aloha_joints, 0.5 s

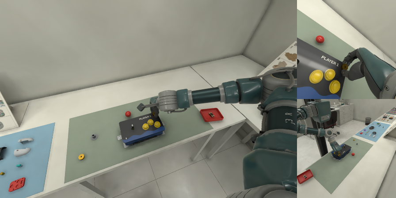R joints 92 61 -116 119 -141 58 -97, 512 -208 66, -1 0 -100, 100 -9 -1, 16, tips 14 32 124, 24 62 126, 7 63 125, -10 43 56, -22 42 51. Torso joints 688. Base. Head -20 46. Camera 129 -33 609, 65 -24 -72, -34 -94 0
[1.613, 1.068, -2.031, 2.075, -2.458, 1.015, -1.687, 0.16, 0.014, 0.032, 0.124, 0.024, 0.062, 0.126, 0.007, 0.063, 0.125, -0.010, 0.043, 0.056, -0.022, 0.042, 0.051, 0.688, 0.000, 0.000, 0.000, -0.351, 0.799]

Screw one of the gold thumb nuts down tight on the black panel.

[1.486, 0.736, -1.842, 1.850, -2.137, 1.779, -0.691, 0.01, 0.018, 0.057, 0.115, 0.021, 0.047, 0.120, 0.006, 0.050, 0.120, -0.010, 0.042, 0.056, -0.021, 0.041, 0.051, 0.688, 0.000, 0.000, 0.000, -0.352, 0.799]
